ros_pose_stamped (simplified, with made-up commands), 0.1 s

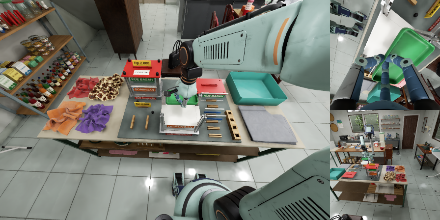R 374 144 1075, 3 1 -100, 100 2 4, 0, tips 0 -9 146, 6 4 146, -5 4 145. Base. Camera 42 213 1507, 55 3 -84, 5 -100 0
pose: {position: {x: 0.3741, y: 0.1437, z: 1.0748}, orientation: {x: 0.701, y: 0.713, z: 0.017, w: 0.008}}
gripper: {position: 0.0000}
thumb: {thumb_x: 0.0000, thumb_y: -0.0094, thumb_z: 0.1456}
index: {index_x: 0.0056, index_y: 0.0038, index_z: 0.1456}
middle: {middle_x: -0.0049, middle_y: 0.0039, middle_z: 0.1455}
base: {forward: 0.0000, left: 0.0000, turn_left: 0.000}

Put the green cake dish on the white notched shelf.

pose: {position: {x: 0.3557, y: 0.1447, z: 1.0358}, orientation: {x: 0.701, y: 0.713, z: 0.005, w: 0.002}}
gripper: {position: 0.0187}
thumb: {thumb_x: 0.0000, thumb_y: 0.0105, thumb_z: 0.1334}
index: {index_x: -0.0181, index_y: -0.0108, index_z: 0.1256}
middle: {middle_x: 0.0184, middle_y: -0.0107, middle_z: 0.1261}
base: {forward: -0.0001, left: 0.0001, turn_left: 0.000}
